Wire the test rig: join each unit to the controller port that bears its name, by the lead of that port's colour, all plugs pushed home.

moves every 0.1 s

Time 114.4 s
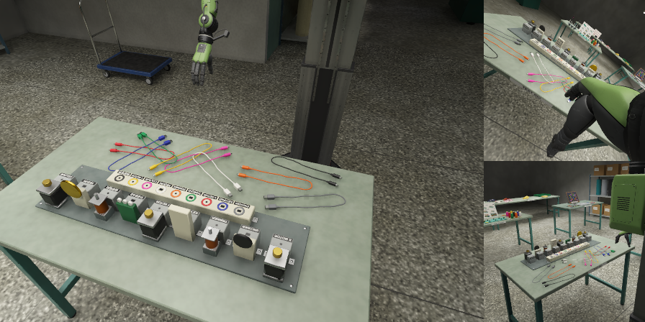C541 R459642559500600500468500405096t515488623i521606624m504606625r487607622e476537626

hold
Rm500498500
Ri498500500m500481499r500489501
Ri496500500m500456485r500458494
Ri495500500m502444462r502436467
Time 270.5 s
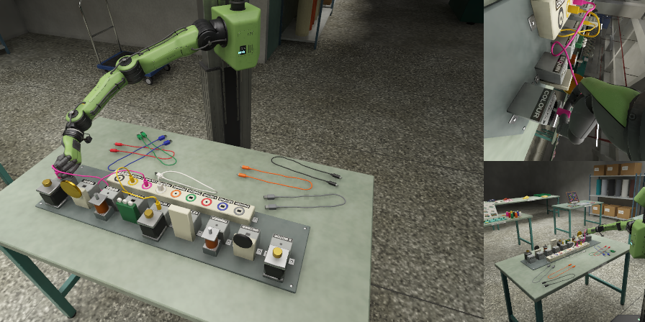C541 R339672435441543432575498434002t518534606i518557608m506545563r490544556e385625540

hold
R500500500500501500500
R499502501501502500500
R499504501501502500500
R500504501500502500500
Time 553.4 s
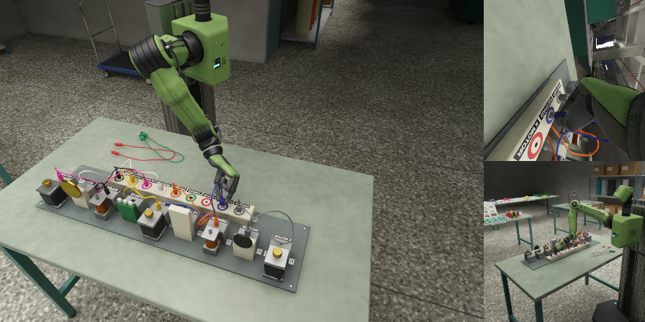C541 R483678413478573435595501469003t515534625i515559627m507545562r490543556e440574445

R500506501500501500500
R498506502500501500500
R497507502500501501500t503519493i502481493
R497508502501501501500t504521492i503478492
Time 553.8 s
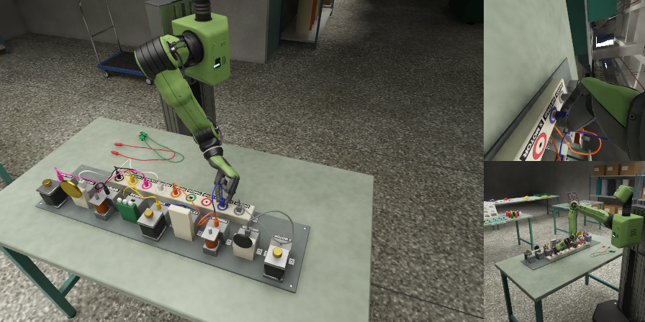C541 R482680414476572435594501467003t515535624i516560627m507545562r490543556e443575445

R497506501t504524491i504475490
R497505502t505526489i505472488
Rt504527489i505467485
R498504501t505528488i507466484
Rt505528488
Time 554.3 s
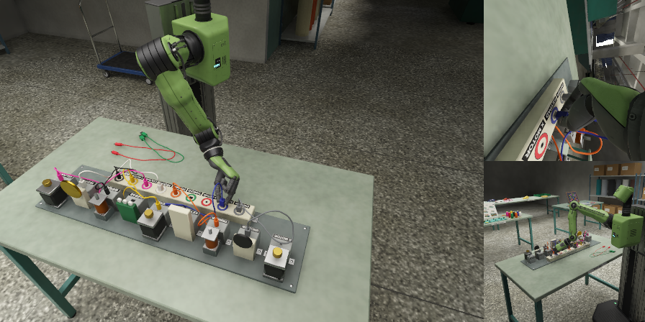C541 R482680414476572435594501467002t514536624i515560627m507545562r490543556e443576445

R498504500i507467484m500500501
R499502499500500500500t504520492i505475489m500500502r500499502
R499501497t502505498i501492496m500499504r500498506
R499500496t501494500i500504499m499499509r500499507
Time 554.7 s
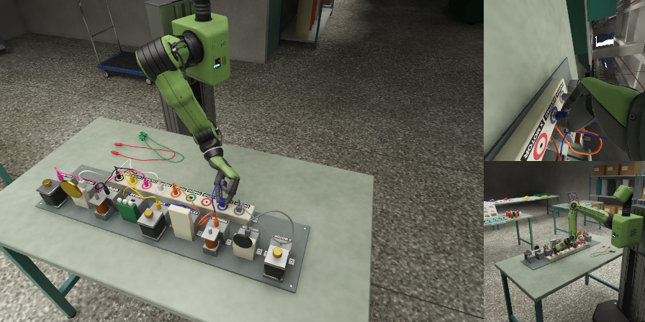C541 R482680413476572435594501467003t514534624i515560626m507544565r490541559e443576445

R499500496t501493500i499507499m499499506r500500507
R500499497t501493500r500499506
R500497499i500504500m500500502
R500493500500499500500t500499500i500501500m500500502r500499502
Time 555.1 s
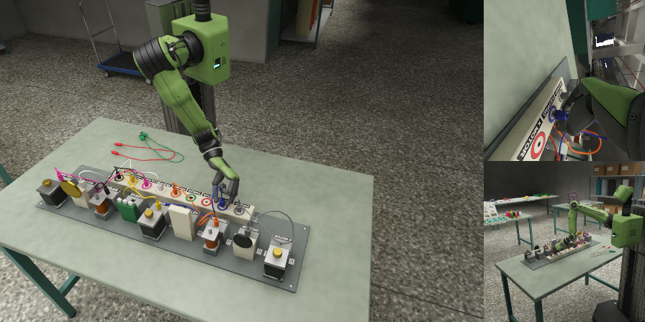C541 R482679412476572435594501467013t515527624i515566625m506544571r490540566e442575445

R500490501500498500500m500500502
R500489500m500500502
R500490500500499499500m500500502
R500494501500499500500m500500502
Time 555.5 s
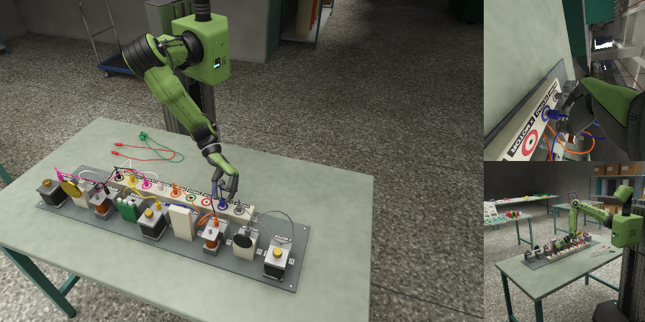C541 R482675412479572434595500469012t515527624i515566625m506543573r490540566e435574445

hold
hold
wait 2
R500500499t500504500i500496500
R500499499t500505500i501490500
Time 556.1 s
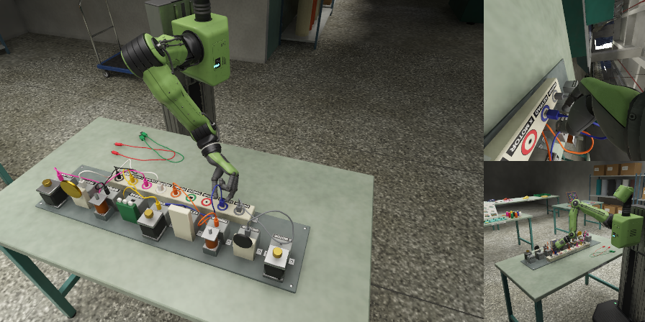C541 R482675413479572434595500470012t515528624i515566625m506543574r490540566e435574445

Ri500495500
R500500500t500504500i500494500
Rt500504500i500497500
Rt500504500
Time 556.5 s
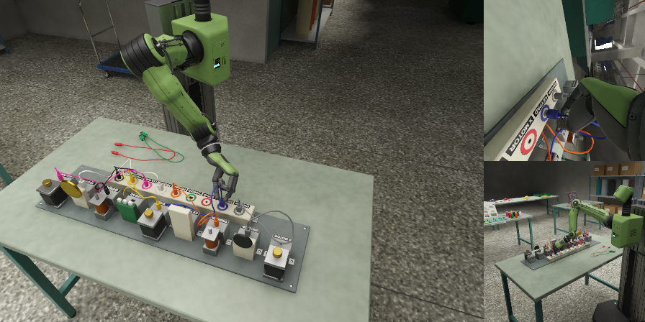C541 R482675412479572434595500470002t515534624i516558626m506543574r490540566e434574445

R501501501t500502499i500497499
Rt500507498i501492497m500500499r500500498
R500503501500501500500t500501500i500501500m500501500r500501500
R499505502t500503499i500496499
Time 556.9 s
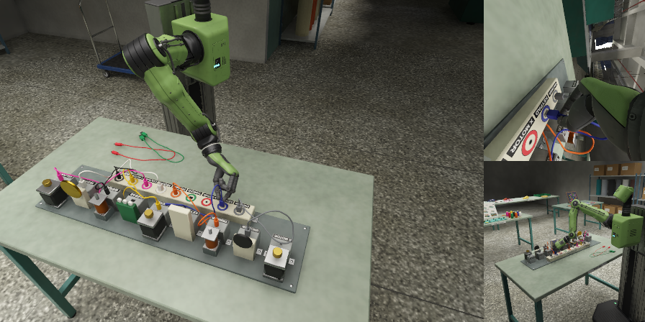C541 R482675412478572434595500469000t515537624i516555625m506544574r490540565e436574445

R498507502500501500500t501509497i501490497m500500497r500500498
R498508502500501500500t502515494i503483493r500500497
R498509502501501501500
R498511502502501501500t502514495m500500497r500500497
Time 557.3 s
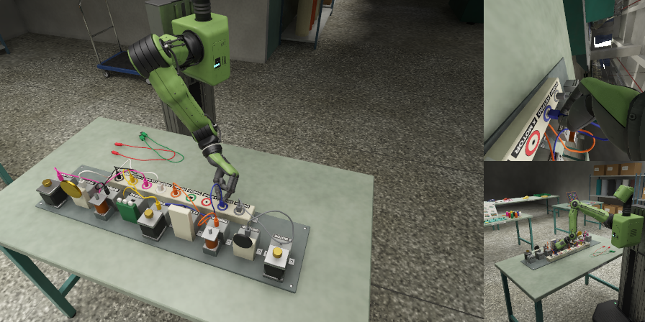C541 R482676413477571433595500468000t515538623i516555625m506544571r490541563e439574445

R497513502m500500497r500500497
R497514502502501501500i503484494m500500497
Rm500500497r500500497
hold
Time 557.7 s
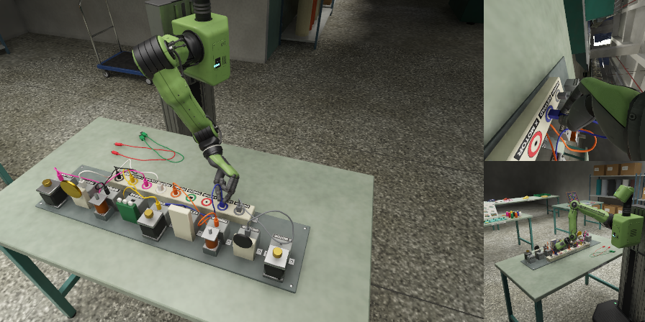C541 R482677413476571433594499466000t514539623i516556625m506544568r490541560e441575445

Rm500500497r500501497
hold
Rt503512496i503484494m500500498
R499506500501500501500t502505498i502491496m500500501r500500501
R501502498500500500500t501494500i500503499m500499505r500499505
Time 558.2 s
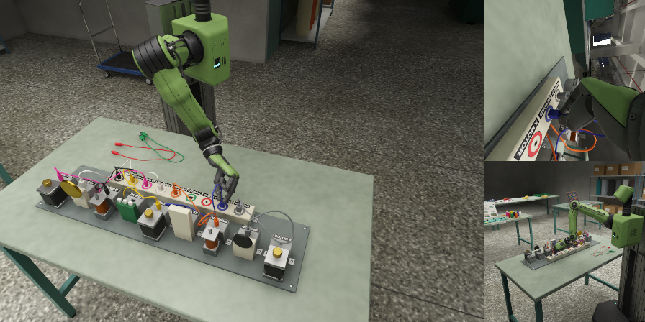C541 R482677413477570433594499466000t514539623i516556625m506544566r490541558e441575445

R502500499t501486501i499512500r500499508
R502499503500499500500t501486501i499515501m500498505r500498507
R503497508500498500500t501488501i499514501m500499504r500500505
R504494512500498500500t500495500i499505500m500500502r500500502
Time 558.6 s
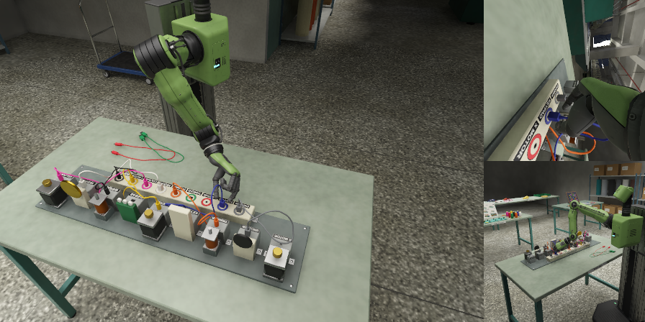C541 R483677414477571433594499467015t515525624i515569625m507542571r490540565e442574445

R505492515500497500500t500499500m500501502
R505492515500497500500i500498500
R503495509m500501502
R501498503
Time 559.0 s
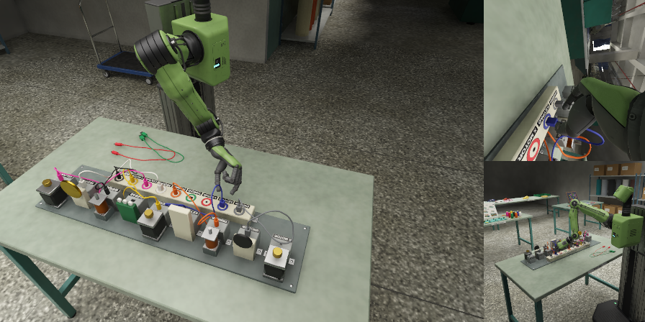C541 R485674420480570432596499471017t515524624i515569625m507543574r490540566e443572446

hold
hold
R504485515499498498500
R507472527498497496500
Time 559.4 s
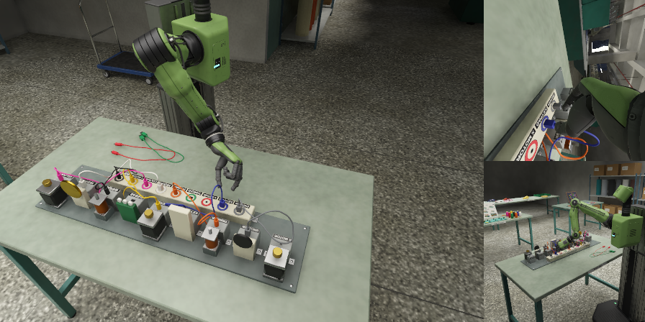C541 R486670423483570431596496472017t515524624i515569625m507543574r490540566e442570447

R505478521499497497500
R502492507
R500500499500500500500
hold
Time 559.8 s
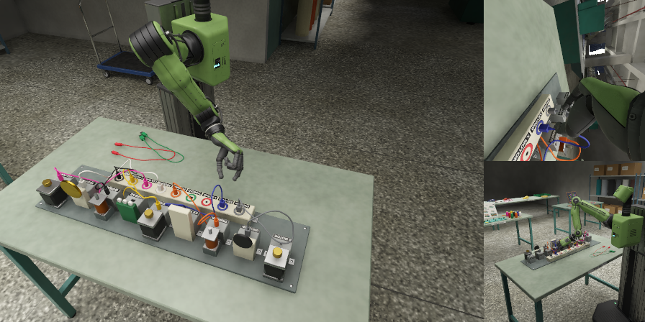C541 R487666427485570430596495474017t515524624i515569625m507543574r490540566e441567448

hold
hold
hold
Rt500499501i500502501
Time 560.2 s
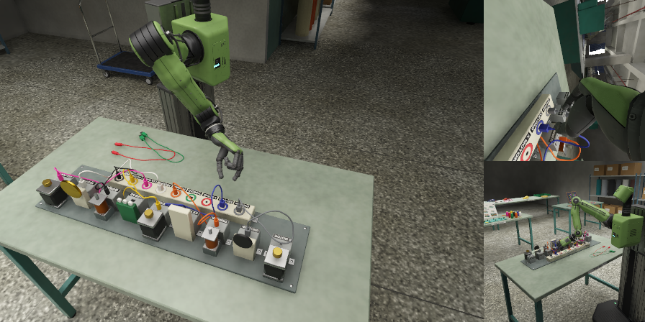C541 R487666427485570430596495474017t515524624i515569625m507543574r490540566e441567448

Rt499492502i499511502
Rt499479502i499523501
Rt500470499i500530498
Rt501472497i501526496
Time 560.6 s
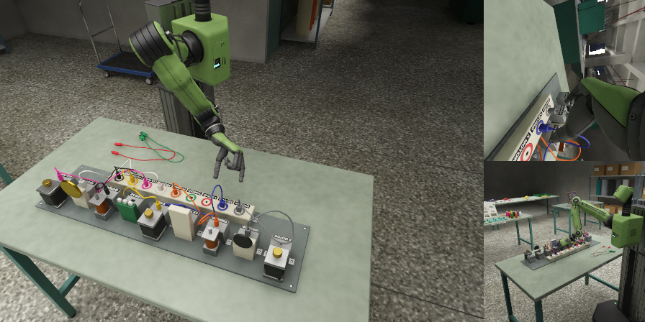C541 R487666427485570430596495474054t515501626i515596626m507544574r490540566e441567448

Rt501482497i501515497
hold
hold
hold
R500498500
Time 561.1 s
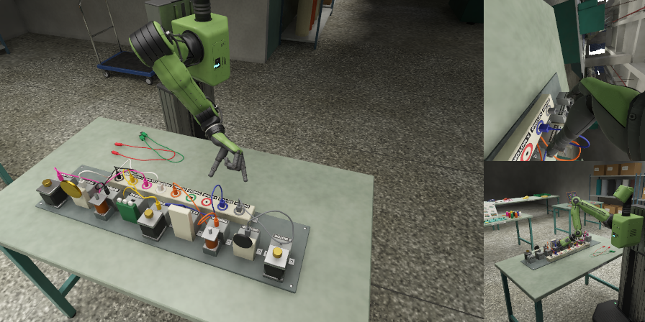C541 R487666427485570430596495474072t515488623i515606624m507544574r490540566e441567448

R500495500e500495500
R500491500e502490500
R501486500e503485500
R501481501e502481500
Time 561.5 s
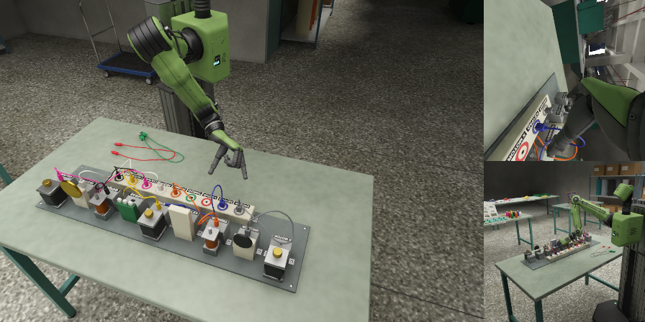C541 R487662427485570430596495474072t515488623i515606624m507544574r490540566e441563448

R500477501e499478500
R500473500e495476501
R500472500e492476501
R500474500e495477501
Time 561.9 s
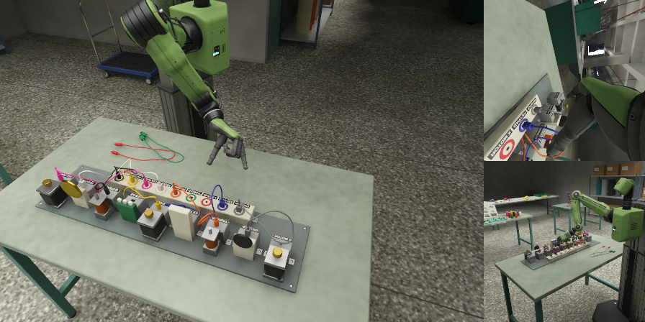C541 R487651427486570430596494474072t515488623i515606624m507544574r490540566e438553448

R501477500e500478500
R501477500e500477500
R501477501e500478500
R500477501e501478500
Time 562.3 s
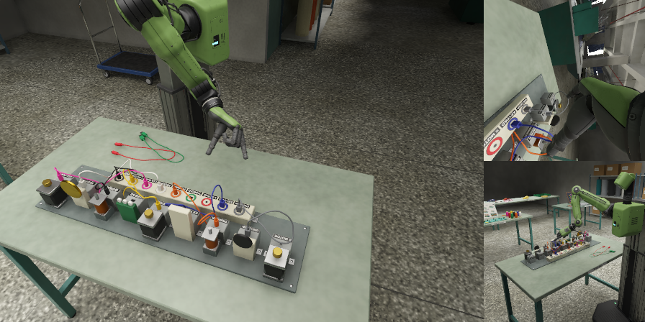C541 R487642427486570430597494475072t515488623i515606624m507544574r490540566e438543448

R500477500e501478500
R501477500e501478500
R501477500e501478500
R500476500e499478500
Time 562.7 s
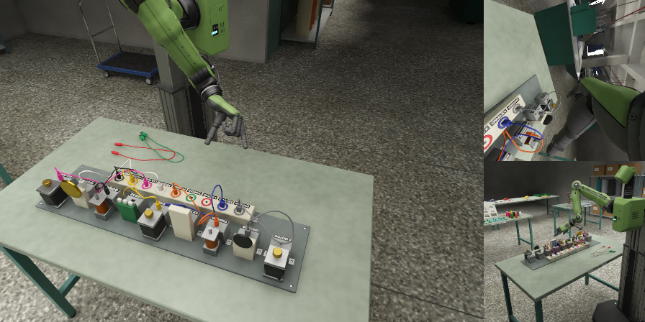C541 R487631427486570430597494475072t515488623i515606624m507544574r490540566e438533448

R500477500e500478500
R500477501e500478500
R501477501e500477500
R501477500e501478500
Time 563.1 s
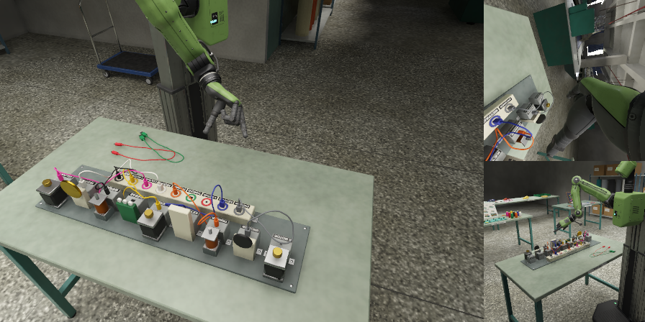C541 R487621427486570430597494475072t515488623i515606624m507544574r490540566e438523448

R501477500e501478500
R500477500e500478500
R500477500e500478500
R500479500e504479500
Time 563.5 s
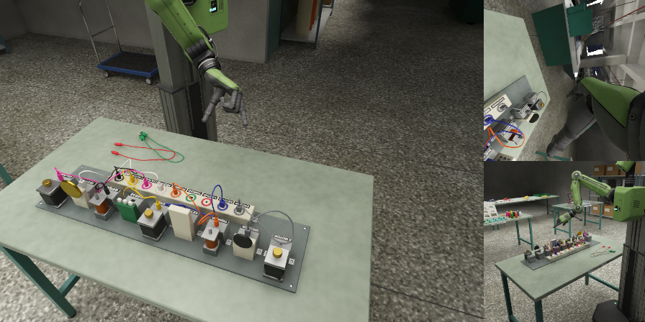C541 R487611427486570430596494474072t515488623i515606624m507544574r490540566e438513448

R501484500e510480500
R501489500e508486500
R501494500e502493500
hold
